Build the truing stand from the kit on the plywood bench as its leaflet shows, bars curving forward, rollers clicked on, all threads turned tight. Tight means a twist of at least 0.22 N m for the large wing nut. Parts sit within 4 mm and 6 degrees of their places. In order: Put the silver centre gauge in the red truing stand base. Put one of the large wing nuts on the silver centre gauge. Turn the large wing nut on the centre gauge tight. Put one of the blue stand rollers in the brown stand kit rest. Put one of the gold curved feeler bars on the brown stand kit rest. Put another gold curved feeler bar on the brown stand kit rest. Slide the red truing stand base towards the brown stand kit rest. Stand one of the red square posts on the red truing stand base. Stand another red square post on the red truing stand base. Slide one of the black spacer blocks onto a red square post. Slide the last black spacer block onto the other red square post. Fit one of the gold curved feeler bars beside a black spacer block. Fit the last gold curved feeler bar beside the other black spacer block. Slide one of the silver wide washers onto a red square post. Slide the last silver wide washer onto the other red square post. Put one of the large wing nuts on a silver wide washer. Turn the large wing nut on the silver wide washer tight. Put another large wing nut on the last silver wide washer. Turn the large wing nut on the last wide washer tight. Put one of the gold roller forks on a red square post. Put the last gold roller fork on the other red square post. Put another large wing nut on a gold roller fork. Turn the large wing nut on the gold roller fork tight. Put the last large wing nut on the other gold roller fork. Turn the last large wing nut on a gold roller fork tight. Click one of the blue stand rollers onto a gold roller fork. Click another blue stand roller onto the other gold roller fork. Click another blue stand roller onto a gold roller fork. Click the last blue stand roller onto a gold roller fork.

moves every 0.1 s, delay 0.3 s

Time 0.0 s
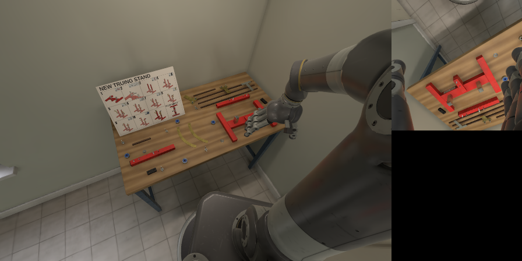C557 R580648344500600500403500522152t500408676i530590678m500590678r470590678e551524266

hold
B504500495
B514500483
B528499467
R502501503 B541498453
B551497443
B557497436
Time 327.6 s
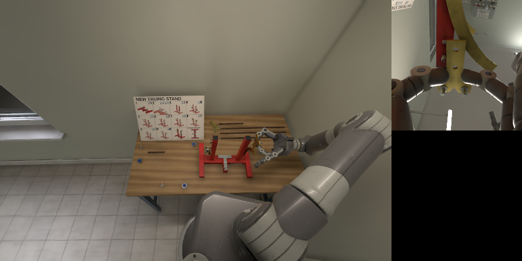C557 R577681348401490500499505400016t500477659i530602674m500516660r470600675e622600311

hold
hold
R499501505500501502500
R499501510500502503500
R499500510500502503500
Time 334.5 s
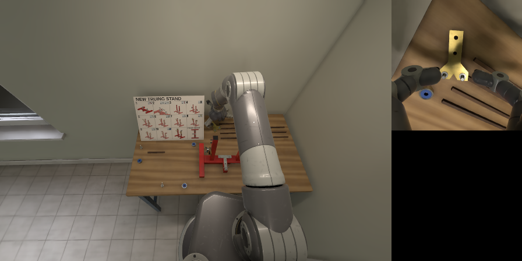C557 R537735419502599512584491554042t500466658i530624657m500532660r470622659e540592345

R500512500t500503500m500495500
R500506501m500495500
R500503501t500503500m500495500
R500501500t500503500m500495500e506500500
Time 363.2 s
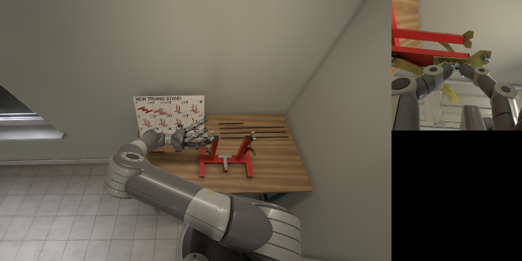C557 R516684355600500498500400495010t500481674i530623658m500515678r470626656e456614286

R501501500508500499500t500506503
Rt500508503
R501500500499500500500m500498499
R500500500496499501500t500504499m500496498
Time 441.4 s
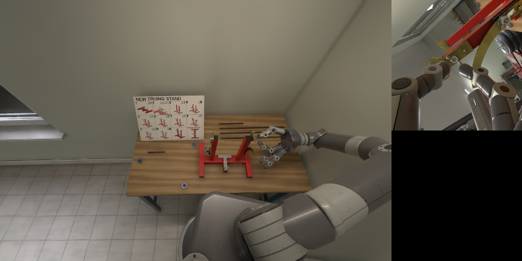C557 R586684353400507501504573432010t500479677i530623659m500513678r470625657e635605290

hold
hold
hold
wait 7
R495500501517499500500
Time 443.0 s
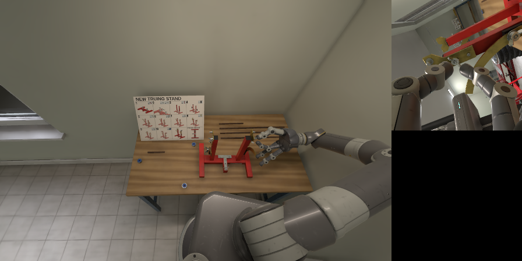C557 R583684354400507502506591459008t500483676i530623659m500514678r470625657e637607287

R489500500479502500500
R496500500457503500500
R500500500449503500500t500502499e486477526
R500501501451503500500t500504499
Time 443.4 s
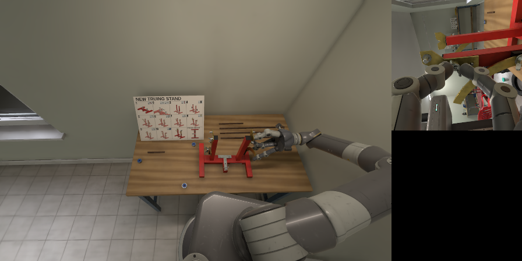C557 R577684354400506502506598480008t500483676i530623659m500514678r470625657e639611282

R499501500465502500500t500507498m500497499
R499501499480501500500t500510497m500495499
R499501499491500500500t500512496m500493498
R499501499496500500500t500514495m500492497
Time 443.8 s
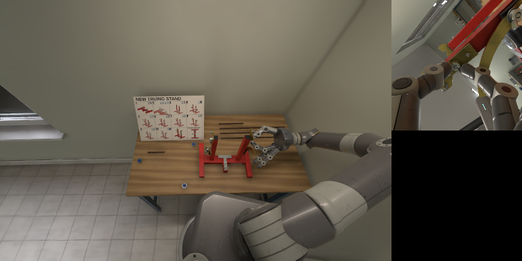C557 R577684354400507502503562421013t500480677i530623659m500516679r470625657e633602292

Rt500515494m500489496
hold
R500502499501500500500
R500502499514499500500
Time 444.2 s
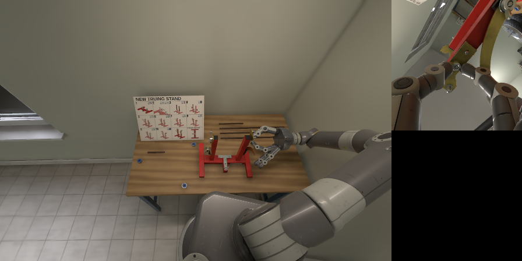C557 R577683354400507502502553415012t500482676i530623659m500517679r470625657e631600295

R502502499526498499500e510512485
R510502499524498499500t500499500m500497499
R517502499516499500500t500496501m500497499
R519501500508500500500t500494502
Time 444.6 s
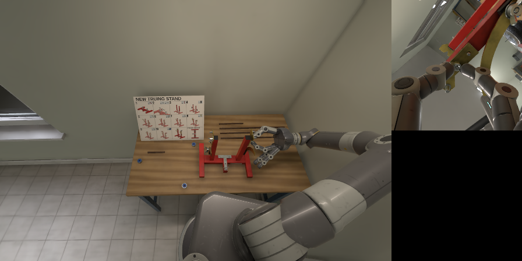C557 R577683354400507502503565424008t500485675i530623659m500516678r470625657e633601294

R516500500t500496501m500500501
R510500500t500499500
R505500500t500502500m500501501
R502500500m500501500
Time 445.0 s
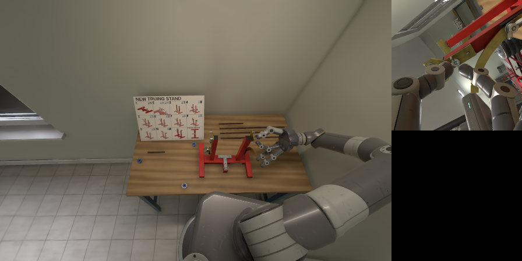C557 R584684354400507502505580440008t500482676i530623659m500513677r470625657e636606289

hold
hold
hold
R500500504502497490500t500480495i500502498m500524491
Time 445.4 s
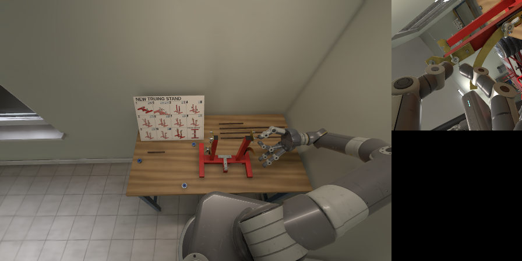C557 R586684354400507502505579440008t500483676i530623659m500514678r470625657e636607288

R497502511503494478500t500481489m500520482
R481507523505491469500t500483482e474449526
R465514533507489464500m500509494
R457519538508489464500t500493495m500503497
R454523539509490467500
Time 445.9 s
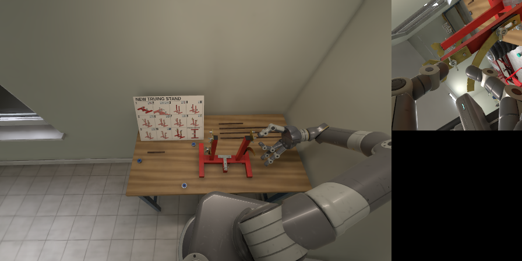C557 R585685356403522498519579442033t500472672i530624657m500528670r470625657e632598292

R455526537510490470500t500497500m500499498
R458527535511489471500t500499502i500500501m500498499e449480536
R463530532511488474500t500500499m500499500e451489533
R467532528511486477500t500501498m500501500e448495534
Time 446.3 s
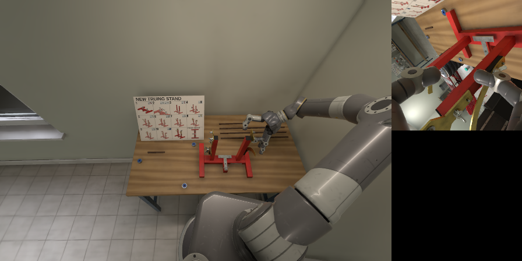C557 R569694371427567488565563457047t500464659i530625657m500534661r470625657e614579309

R469535524511484478500m500501500e444500533
R469538520511482479500
R469541516510481480500e441511529
R471539513509481483500
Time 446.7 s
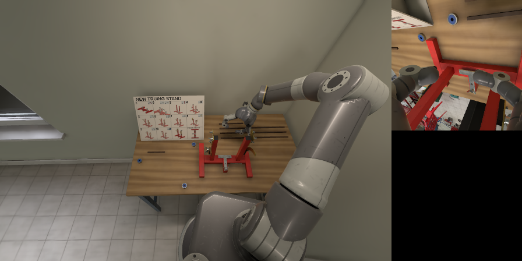C557 R554708386460591490590538481047t500463659i530625657m500534660r470625657e592574325

R474536509507481486500
R482527504505485490500
R490519501504489493500
R497510500
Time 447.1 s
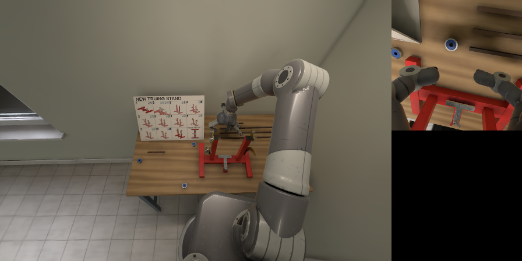C557 R541725394488599496598512512047t500463658i530624657m500534660r470625657e569579337

hold
R501501499500500499500
hold
R500500500
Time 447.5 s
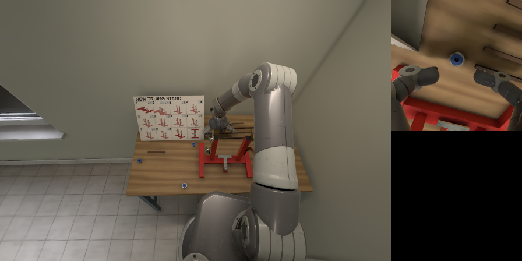C557 R535733396499600500596501529047t500463658i530624657m500534660r470625657e556584342

R500502500t500503500m500496500
R500512500500499500500t500504500m500495500
R500522500m500495500
R500523501500499500500t500503500m500495500
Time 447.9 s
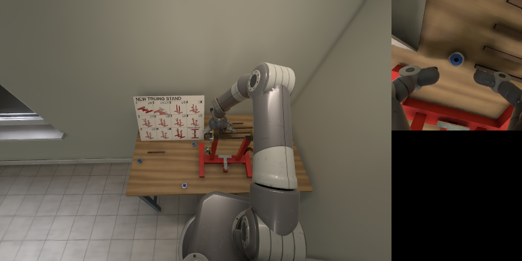C557 R535733395500600500596500529047t500463658i530624657m500534660r470625657e555584342

R500518500t500506500m500495500
R500512499m500495500
R500507499m500495500
R500503500t500503500m500495500
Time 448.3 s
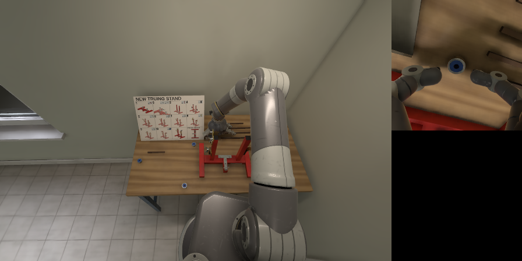C557 R535741395500600500595500531038t500467658i530624657m500529660r470625657e554590344

Rt500503500m500495500
Rt500504500m500495500
Rt500504499m500495500
Rt500504499m500501500
